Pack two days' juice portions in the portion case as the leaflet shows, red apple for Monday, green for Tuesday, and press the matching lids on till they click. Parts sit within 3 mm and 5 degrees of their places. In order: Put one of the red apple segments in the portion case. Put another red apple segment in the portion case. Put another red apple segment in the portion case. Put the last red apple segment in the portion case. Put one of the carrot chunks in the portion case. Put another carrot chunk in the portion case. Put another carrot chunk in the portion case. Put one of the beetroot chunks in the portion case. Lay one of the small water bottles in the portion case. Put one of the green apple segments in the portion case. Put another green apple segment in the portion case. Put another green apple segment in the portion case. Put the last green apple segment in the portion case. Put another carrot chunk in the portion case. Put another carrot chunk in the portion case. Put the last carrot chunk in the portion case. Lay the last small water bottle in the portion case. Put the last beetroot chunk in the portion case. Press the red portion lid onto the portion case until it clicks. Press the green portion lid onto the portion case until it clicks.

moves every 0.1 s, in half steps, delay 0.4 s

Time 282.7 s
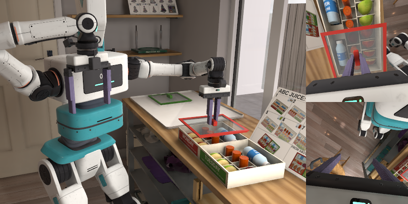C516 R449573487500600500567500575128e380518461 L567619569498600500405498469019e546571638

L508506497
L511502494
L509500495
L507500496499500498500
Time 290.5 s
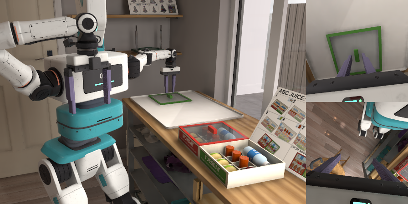C516 R449573487500600500567500575128e380518461 L528631752499600500408499462040e488562689

L498500501 B529501555
B524501545
L500500500 B515501529
L502500499 B505501512
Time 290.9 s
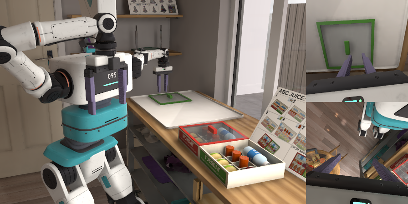C516 R467573485500600500557500582128e397518453 L513631758499600500413499451040e482562690

R494498500 L502500499
hold
R500500500
hold
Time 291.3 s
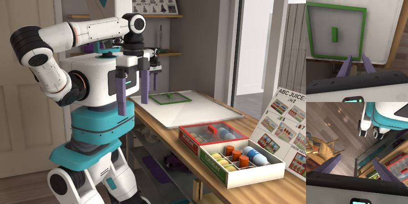C516 R485573485500600500547500588128e423518444 L498631761500600499419499441040e474562691

hold
hold
L500498500
L506490498
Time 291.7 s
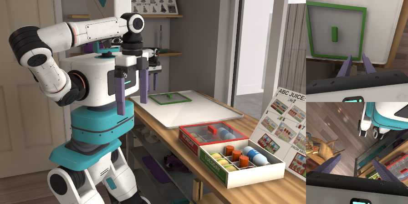C516 R484573486500600500547500588128e423518444 L498631761500600500419499441040e473562691

L515482495500504500500
L535482490500508500500
L558486484500512500500
L580492479500518500500
L593498475500522500500
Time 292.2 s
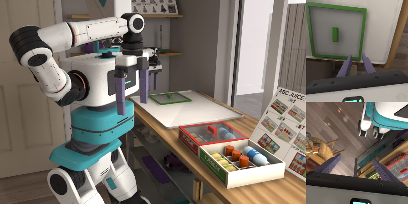C516 R484573486500600500547500588128e423518444 L499630761499600499419499441040e473561691

L591508475502520499500
L576514480502516499500
L550516487499512498500
L529514492
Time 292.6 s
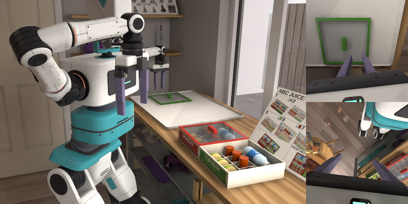C516 R484573486500600500547500588128e423518444 L511627758499600500414499449040e477559691

L512508498500502500500
L504504499
hold
L498500501
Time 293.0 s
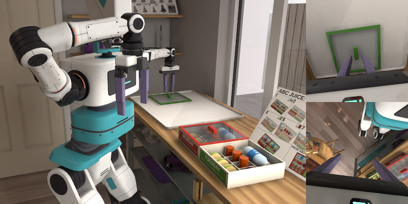C516 R484573486500600500547500588128e423518444 L528630753500600500408500461040e486560691

hold
hold
L500508500499500498500
L499518498
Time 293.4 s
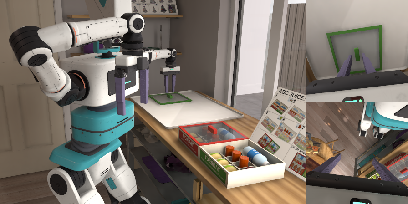C516 R484573486500600500547500588128e423518444 L529631753500600500408500461040e487561690

L498526501
L500530500
L500528500
L500524500
L500516500
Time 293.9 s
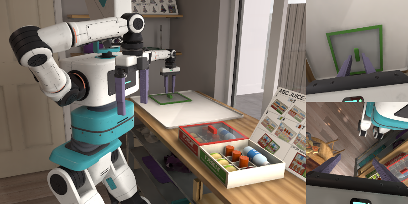C516 R484573486500600500547500588128e423518444 L529633753500600500408500461040e486561691

L500510500
hold
hold
hold
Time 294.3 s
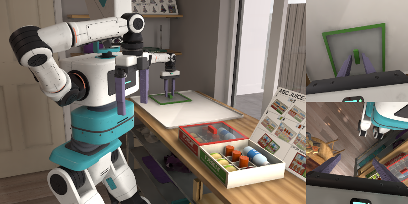C516 R484573486500600500547500588128e423518444 L528639753500600500408500461040e487564691

L500500500500500500460
hold
hold
hold
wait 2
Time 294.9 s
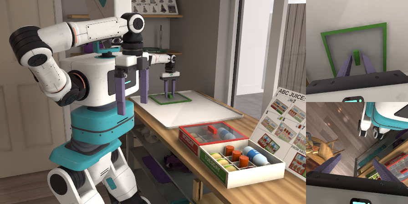C516 R484573486500600500547500588128e423518444 L528640753500600500408500461040e487565690

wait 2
L500492500
L500480500
L500454500
L501428496e490476501
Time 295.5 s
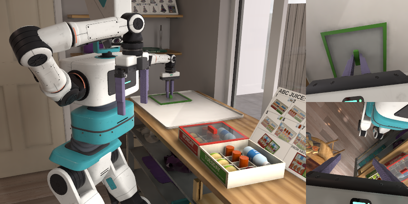C516 R484573486500600500547500588128e423518444 L528640753500600500408500461019e487565690

L504410480e473464501
L510406461e460458501
L517420431500502500500e445464500
L522444404e435472497
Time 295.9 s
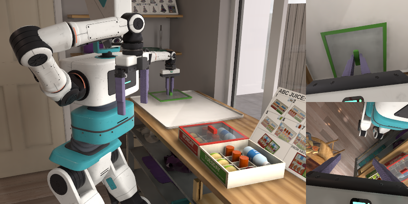C516 R484573486500600500547500588128e423518444 L529635753500600500408500461019e487562691

L528466383
L532482373
L533492368496502499500
L532494366e487500498
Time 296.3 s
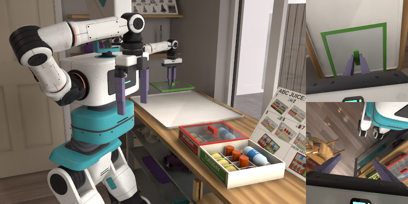C516 R484573486500600500547500588128e423518444 L531614741500600501407501462019e477554691

L532494364e500502500
L532496366498502501500e513502502
L532496366e527502504
L534496366e542502505
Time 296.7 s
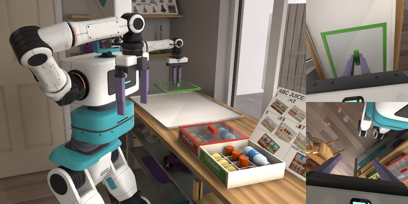C516 R484573486500600500547500588128e423518444 L538610713500600501407501463019e467550689

L534498366496502499500e554506505
L534498366
L534498366
L534498364498502501500
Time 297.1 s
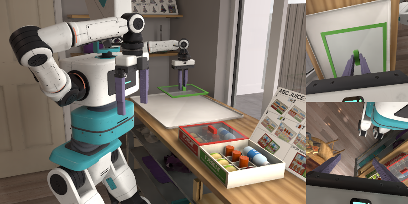C516 R484573486500600500547500588128e423518444 L544609688500600502407501464019e469550690

L534500366
L533500368497502499500
L531500369
L533500368
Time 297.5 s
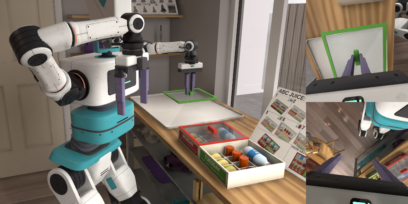C516 R484573486500600500547500588128e423518444 L552608655500600501407500465019e484551690

L533500368
L531502369498502501500
L532502366e604532401
L531502367e589504396
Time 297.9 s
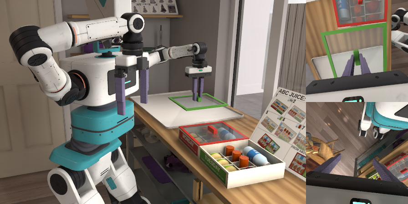C516 R484573486500600500547500588128e423518444 L559608625500600501406500466019e509558684

L531502367499502498500e574476396
L532504366e561462399
Re499500498 L533504368497502499500e550468392
L534506370497502499500e540486383
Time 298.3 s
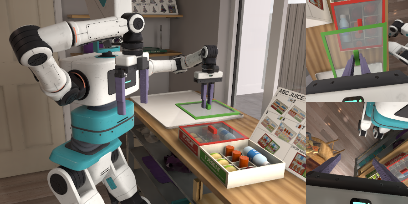C516 R484573486500600500547500588128e423518444 L566609596499600500406499466019e536568664

L534508370e530494378
L533508368497502499500
L533508368497504499500
L534512370
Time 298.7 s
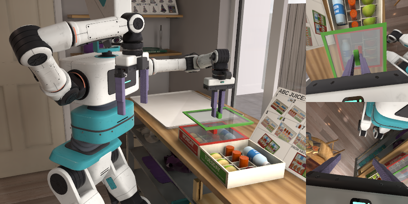C516 R484573486500600500547500588128e423518444 L572610571499600501406500467019e550562639

L531516380
L528518395
L521518425
L515516457499502496500
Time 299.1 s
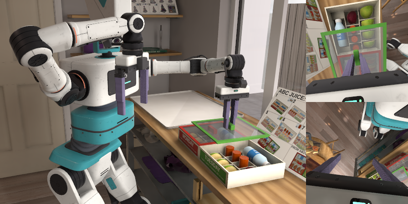C516 R484573486500600500547500588128e423518444 L579612538499600501405499469019e555560610

L508512480
L504506494
hold
hold
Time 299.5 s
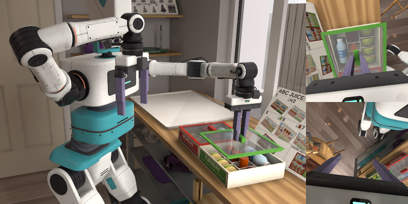C516 R484573485500600500547500588128e423518444 L584616518499600501405500469019e549559584

hold
L499512496497500503500
L499524492494498506500
L501532496
L499534498498500501500
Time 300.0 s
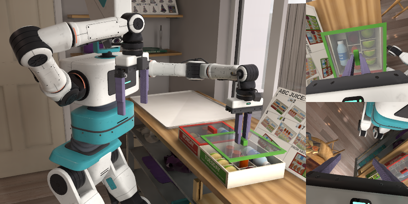C516 R484573486500600500547500588128e423518444 L585617516500600500405500470019e548559581

L500526500
L501514502
L502506506
L506502511
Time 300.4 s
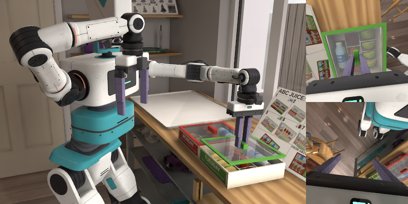C516 R484573486500600500547500588128e423518444 L585620515497600498405497469019e548562581

L506500511
L505500509502500499500
L506504506504500499500
L506508504508500497500
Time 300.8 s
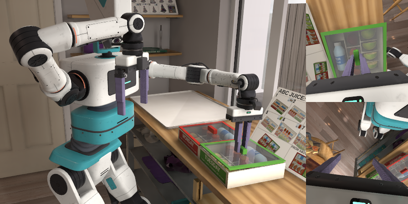C516 R484573486500600500547500588128e423518444 L585625516498600497405497469019e548564582

L505512502
L504514499503500497500
L502522499
L502530499
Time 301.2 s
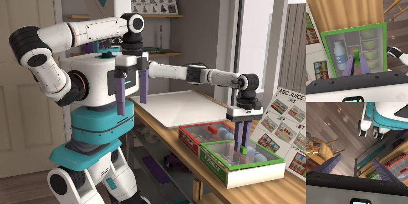C516 R484573485500600500547500588128e423518444 L585626517497600498405497469019e549564583

L502532499
hold
L503530501
hold
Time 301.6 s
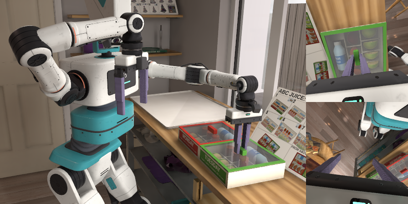C516 R484573486500600500547500588128e423518444 L585627516499600500405499469019e548565581

L503534501
L504550501
L506568500503500501500
L506572500
hold
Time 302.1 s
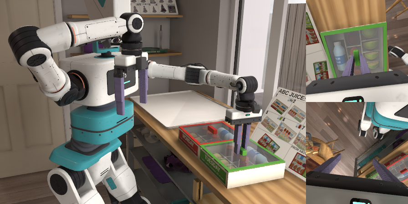C516 R484573486500600500547500588128e423518444 L585628516500600500405500469020e548565581

L508510497501500502500
hold
hold
hold
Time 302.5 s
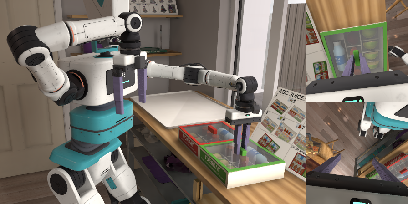C516 R483572486501600500547500588128e423518444 L585628516500600500405500469020e547565580

L509510495
L509508495498500501520
L511506494
L511504494
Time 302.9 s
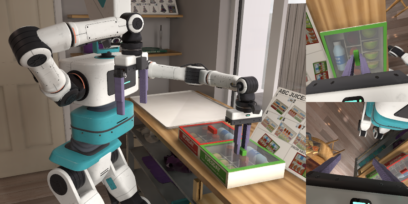C516 R484573486500600500547500588128e423518444 L585628516499600501405500469020e547565580

hold
hold
L499504496
hold
hold
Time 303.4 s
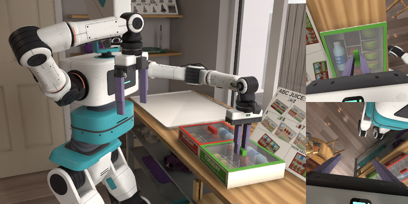C516 R484573486500600500547500588128e423518444 L585628516500600500405500469031e547565580

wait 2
L499498496500500500540
L499490496500500500540
L498466501500500500540
L499442503498500501540
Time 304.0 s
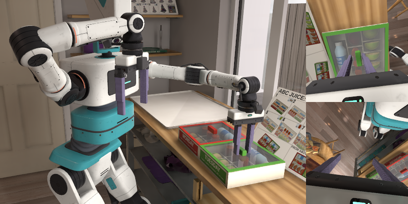C516 R484573486500600500547500588128e423518444 L586628516499600500405500469040e547565579

L492422507500500500540
L484412514500502500540
L469408527500500500531
L457410540
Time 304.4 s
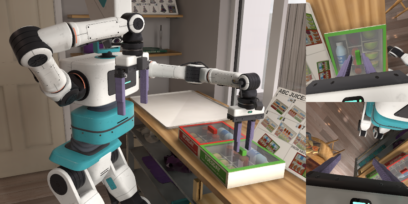C516 R484573485500600500547500588128e423518444 L586622516500600500405500469047e547563579

L456422538e511456551
L465438529e503452535
L481462517e498464520
L494482506e497480503
